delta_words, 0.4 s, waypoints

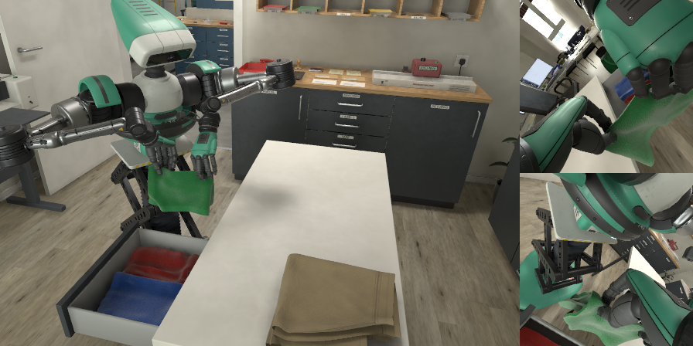R -308 577 1099, 11 99 -6, 22 4 97, 4, tips 14 33 125, 19 52 125, 7 52 127, -13 48 122, -28 49 109. L -170 580 1071, 10 99 -3, 23 1 97, 4, tips 18 -33 125, 22 -52 126, 9 -52 127, -12 -47 122, -27 -49 109. Base. Camera 1520, 1 47 88, 100 -2 0

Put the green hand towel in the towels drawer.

R right 2 up 1 away 1 tipaway 0 close 4t505536484i501483492m498487493r500499500l500501500 L right 2 away 1 tipaway 0 close 4t501463483i497519491m496512493r500500500l500500500 B500493485
